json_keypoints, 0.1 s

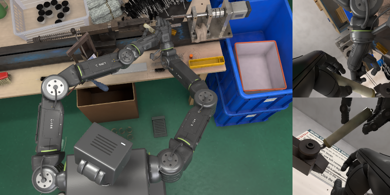R 760 -244 924, 98 21 -7, 8 -3 100, 11, tips 15 23 91, 15 56 91, 5 36 62, -8 34 56, -18 34 49. L 668 -214 978, 97 -16 -20, 17 99 1, 27, tips 13 -19 105, 18 -59 105, 3 -59 105, -10 -59 102, -23 -61 92. Base. Camera 0 -175 1983, 34 1 -94, -8 -100 -4
{"right": {"points": [642.8, -268.9, 933.0, 758.7, -243.8, 909.2, 761.1, -244.7, 939.6], "thumb": [14.9, 23.0, 90.6], "index": [14.6, 55.9, 91.3], "middle": [5.3, 36.4, 62.5], "ring": [-8.2, 34.2, 55.5], "little": [-18.3, 33.6, 49.4]}, "left": {"points": [551.7, -194.9, 1001.6, 671.6, -191.2, 978.2, 663.9, -237.3, 977.8], "thumb": [12.6, -19.3, 104.8], "index": [17.7, -58.7, 105.0], "middle": [3.5, -58.6, 105.0], "ring": [-10.5, -58.7, 102.3], "little": [-23.2, -61.1, 92.0]}, "base": [0.0, 0.0, 0.000]}

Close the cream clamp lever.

{"right": {"points": [639.3, -269.5, 932.4, 755.2, -244.5, 908.7, 757.6, -245.3, 938.8], "thumb": [15.0, 23.1, 90.6], "index": [14.6, 55.8, 91.2], "middle": [5.3, 36.5, 62.6], "ring": [-8.2, 34.2, 55.7], "little": [-18.0, 33.6, 48.7]}, "left": {"points": [551.0, -196.4, 1000.2, 669.7, -199.8, 976.3, 664.0, -232.7, 976.0], "thumb": [14.6, -25.8, 102.8], "index": [17.8, -62.7, 105.0], "middle": [3.5, -62.6, 105.0], "ring": [-10.5, -62.7, 102.3], "little": [-23.2, -65.1, 92.0]}, "base": [0.0, -0.1, 0.000]}
